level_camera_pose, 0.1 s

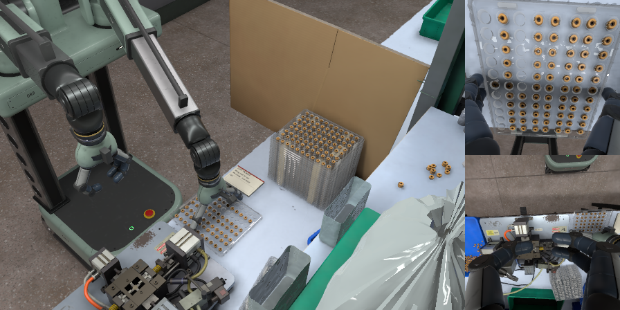R -287 763 670, 0 100 0, 66 0 76, 26, tips 0 -22 129, 12 21 131, -12 21 130. L -55 1033 787, 8 100 -4, -66 2 -75, 126, tips 0 96 130, 12 -92 135, -12 -93 134. Camera 1034, -1 71 71, 100 1 0
R428691418500600500566500576026t500500500i500500500m500500500 L486758447508600496434502425126t500500500i500500500m500500500

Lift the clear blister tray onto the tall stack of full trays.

R428691417500600500565500576027t500501500 L486756447t500493504i500505503m500507504
